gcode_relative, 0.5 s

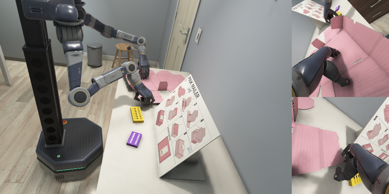R 465 -294 13, -2 1 -100, 85 -53 -2, 29, tips 16 17 107, 16 79 108, 6 43 74, -10 40 66, -22 39 60. L 528 65 15, 2 -2 -100, -1 100 -2, 96, tips 16 9 122, 21 -106 124, 4 -106 125, -13 -107 122, -28 -104 102. Base. Camera 178 -1123 660, 28 78 -56, 96 -24 15

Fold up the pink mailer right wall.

T1 G91 G1 X-1.9 Y25.6 Z61.5 A-0.1 B0.1 C3.0 S28.4
T1 M100 (index) 0.5 -1.2 -0.1
T2 G91 G1 X0.0 Y0.0 Z0.0 A0.0 B0.0 C0.0 S95.9
